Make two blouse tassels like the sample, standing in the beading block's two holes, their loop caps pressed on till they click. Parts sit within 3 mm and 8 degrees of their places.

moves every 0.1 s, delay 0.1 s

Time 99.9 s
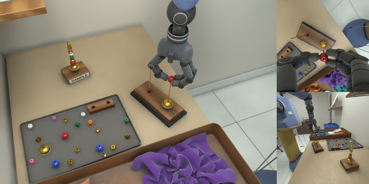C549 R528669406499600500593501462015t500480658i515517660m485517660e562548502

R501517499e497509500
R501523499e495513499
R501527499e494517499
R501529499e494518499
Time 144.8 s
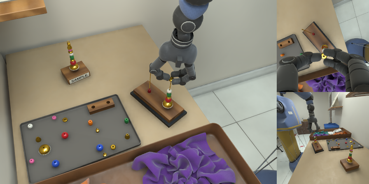C549 R527666406494599514600507496003t500486658i515510660m485512660e556536489

R502505498
R501506498
R501511499
R501516499
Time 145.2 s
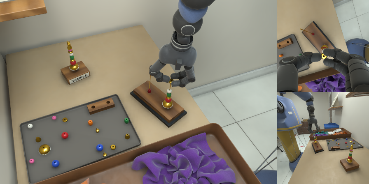C549 R527670406494599514600507496003t500486658i515510660m485512660e554539488

R501519499
R501517499e495511498
R502510499
hold
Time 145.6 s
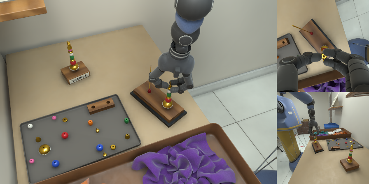C549 R527678406494599514600506496003t500486658i515510660m485512660e552543487

hold
hold
hold
Rt500500499i500501500m500499499
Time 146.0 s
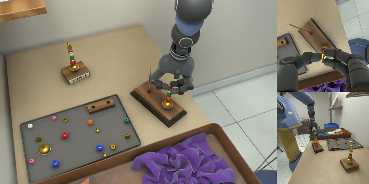C549 R527678406494599514600507497003t500486658i515510659m485512660e552543487

Rt500497500i500506501m500503500
Rt500495501i500508501m500506500
Rt500495501i500508501m500506500
Ri500505500
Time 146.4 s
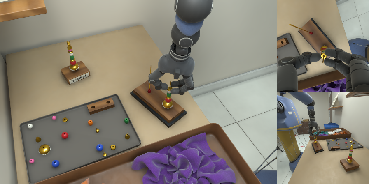C549 R527678406494599514600507497011t500482659i515515660m485516660e552543487

hold
hold
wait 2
R501488499t500499500m500501500
R501477499
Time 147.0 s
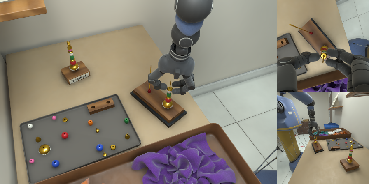C549 R527678406494599514600507497016t500480659i515519660m485519660e553542488

R501469499501502500500
R499465499501505499500e509481503
R493472497501510498500
R487484497501515498500
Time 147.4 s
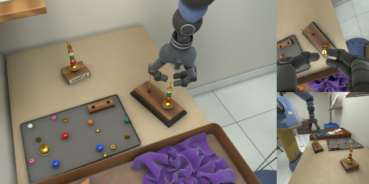C549 R527664406495599514599506491017t500480659i515519660m485519660e555535488

R482497497501517498500e493493485
R480505497501518498500e491489479
R480508497501518498500e490497482
R481508497501518499500
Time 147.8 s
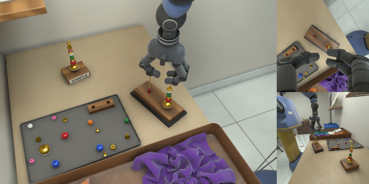C549 R519664405502599516595503468017t500480659i515519660m485519660e553531482

R482509498501517499500
R481509498501517498500
R481509497500518498500
R481509497500518499500
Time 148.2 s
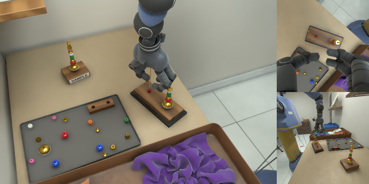C549 R511668405510598516583501444017t500480659i515519660m485519660e548535476

R481509497500517499500
R481509497500517498500e491514493
R481509498500518498500e491514492
R481509498500518499500e492516495
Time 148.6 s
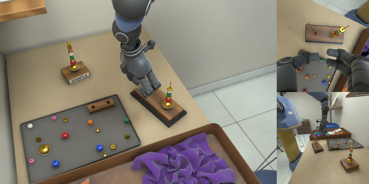C549 R502673403517598512564499423017t500480659i515519660m485519660e544541473

R481509497499517499500e492517495
R482509497499517498500
R481509498499517499500
R481509498499518499500
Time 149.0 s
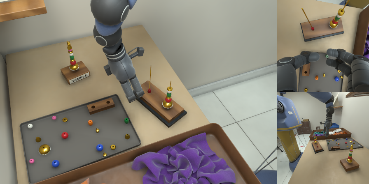C549 R492679402524597506537496407017t500480659i515519660m485519660e540550470

R481509498499518499500
R482509498498517499500
R482509498498517499500
R482509498499518499500e495518497
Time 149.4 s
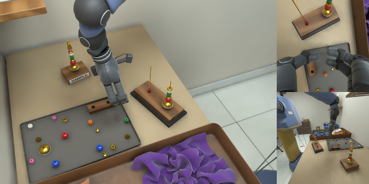C549 R484683401526596498514494401017t500480659i515519660m485519660e538556469

R481509498499518499500e496517498
R481509498498518500500e497518500
R482509498498518500500
R482509498498517500500
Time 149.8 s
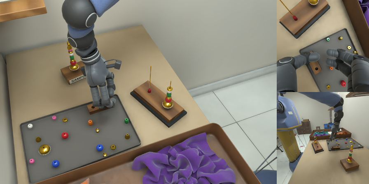C549 R474688400526596487482492402017t500480659i515519660m485519660e537565469

R482508498498517500500
R482507498498518500500
R481507498497518500500
R481507497497518500500
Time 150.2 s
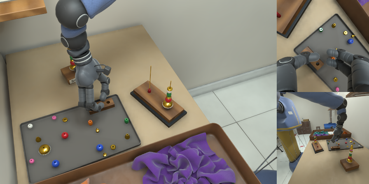C549 R466692399523595479460490409017t500480659i515519660m485519660e536570470

R481506497498518500500
R481505497498517501500
R481505498498518501500
R481504498498518501500
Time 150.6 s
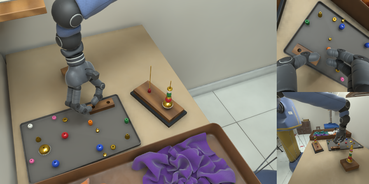C549 R456696398516594470434487426017t500480659i515519660m485519660e537580472

R480504498497518501500
R479503497497517501500
R472504496498511501500
R465503494500506501500
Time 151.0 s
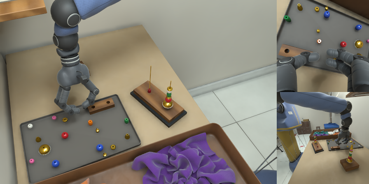C549 R447698397508593464418485445017t500480659i515519660m485519660e537585473

R461503494
R461502494
R468500495
R477498497
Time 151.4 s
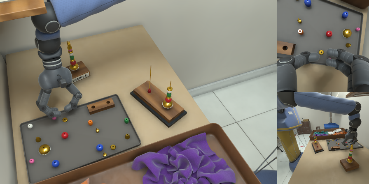C549 R428701395506593463415485449017t500480659i515519660m485519660e528589448

R488497498
hold
hold
R503498500500500501500
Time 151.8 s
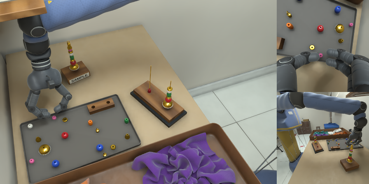C549 R423700394505593463415485449017t500480659i515519660m485519660e526590442

hold
hold
R504503497
R505508496
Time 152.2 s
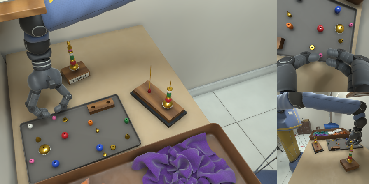C549 R423700394505593463415484449017t500480659i515519660m485519660e526590443

R504511497
R503512499
R502511499
R502509499
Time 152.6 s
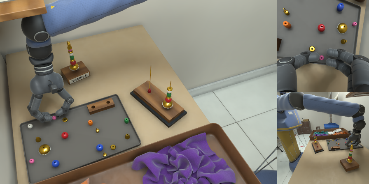C549 R424705393505593463415484449017t500480659i515519660m485519660e527593443

R502505499
Re498503490
hold
hold
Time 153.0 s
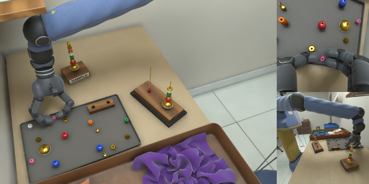C549 R424709393505593463415484449017t500480659i515519660m485519660e526594442

hold
hold
R503499499
hold
R503498499
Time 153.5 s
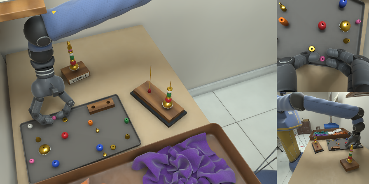C549 R424709393505593463415484449017t500480659i515519660m485519660e527594442

hold
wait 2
Rt500505500i500495500m500495500
hold
Rt500505500i500495500m500495500
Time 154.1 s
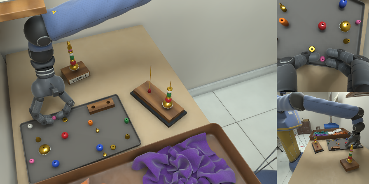C549 R424708393505593463415484449011t500483659i515516660m485516660e527594443

Rt500504500i500495500m500495500
Rt500504500i500495500m500495500
Rt500498500i500495500m500500499
Rt500498499i500495500
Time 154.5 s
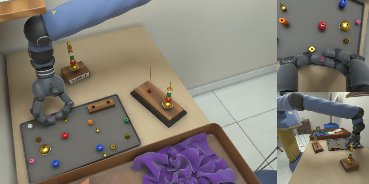C549 R424708393505593463415484449005t500485660i515510660m485514661e527594443

Rt500502498i500500499m500497498
R502494499i500501499
R503485499
R508479500
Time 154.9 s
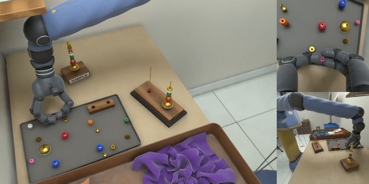C549 R424707393505593463415484449004t500485659i515509659m485514660e527594443

R517477502
R528480503
R538484505
R543486505e517493547
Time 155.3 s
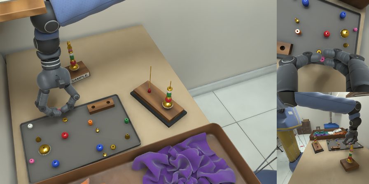C549 R433698395504593463415484449005t500485659i515510659m485514660e530588457

R545486505e519493544
R547484505e521495542
R548483505e522496540
R548482506e523495537
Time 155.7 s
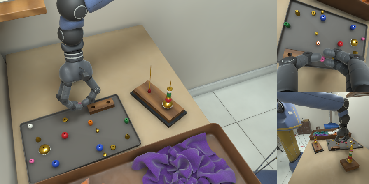C549 R452692397504593463416483449005t500485659i515510659m485514660e540584480

R548480506
R549479505
R549480505
R549480505e525496528
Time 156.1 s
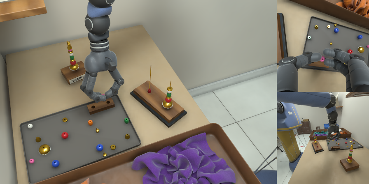C549 R476683401503593463416483449005t500485659i515510659m485514660e555581501

R549480506e525493529
R549479506e527494526
R549479505e526496524
R550480505e527498525
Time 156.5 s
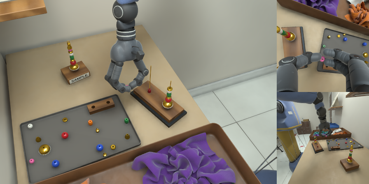C549 R498674404503593463415483449005t500485659i515510659m485514660e568578514

R549478505e527495522
R549481506e528497523
R546481505e527499521
R539483504e523500517
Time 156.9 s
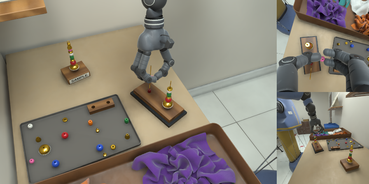C549 R516667407503593463416483449005t500485659i515510659m485514660e577576522

R529487503e517497511
R519492501e511499508
hold
hold
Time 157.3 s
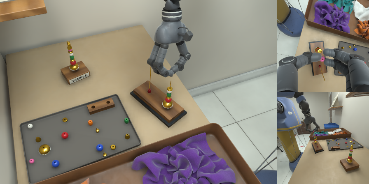C549 R527662408504593463416483449005t500485659i515510659m485514660e585575528

hold
R501498499500500499500
R502498499
hold
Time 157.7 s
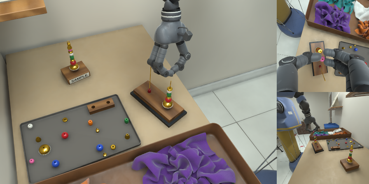C549 R527662408505593463415484449005t500485659i515510659m485514660e585575528

R503500496500500499500
R505503490499500498500
R506504488499500498500
R506504490
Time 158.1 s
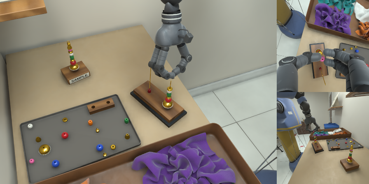C549 R528663406507592462415486449005t500485659i515510659m485514660e584576527

R505504494500500499500
R503503497
R501503499
R501503500
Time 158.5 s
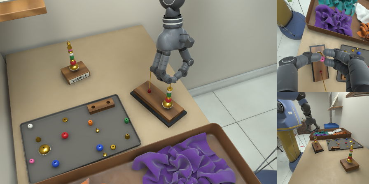C549 R530665404508592462415487449005t500485659i515510659m485514660e582577526

R501504499
R501505499
R501507499
R501511499
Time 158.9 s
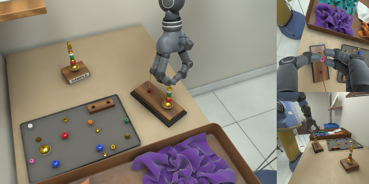C549 R529668404508592462415487449005t500485659i515510659m485514660e582578526

R501514499
R501514499
R501510499e501502502
hold
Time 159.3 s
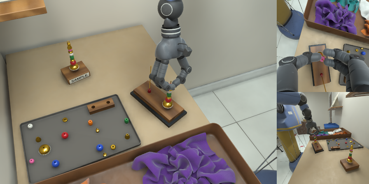C549 R529674404508592462415487449005t500485659i515510659m485514660e581580526

hold
hold
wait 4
R500499499
hold
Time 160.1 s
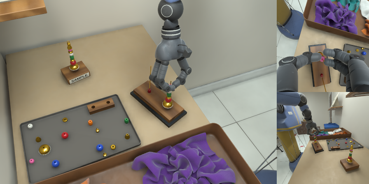C549 R529675404508592462415487449005t500485659i515510659m485514660e581580526

hold
hold
Rt500501499m500499500
Rt500499500m500499500
Rt500498500i500502500m500502500
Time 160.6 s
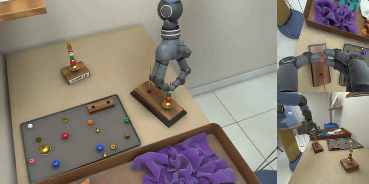C549 R529675404508592462415487449005t500485659i515510659m485514660e581580525

Rt500497500i500503500m500503500
Rt500496500i500505500m500505500
Rt500495500i500508500m500505500
hold
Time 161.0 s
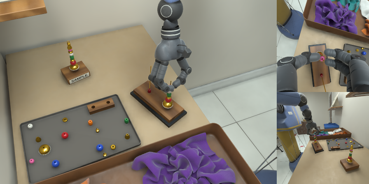C549 R529675404508592462415487449014t500480659i515515659m485518660e581580525

Ri500505501
hold
hold
R501494499i500501500
R502485499
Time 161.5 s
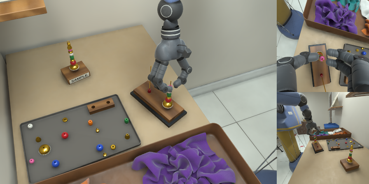C549 R529675404508592462415487449019t500478659i515519660m485520660e581580525

R502478499t500501500
R501475499501498501500
R498476497502494501500
R493479493503489502500
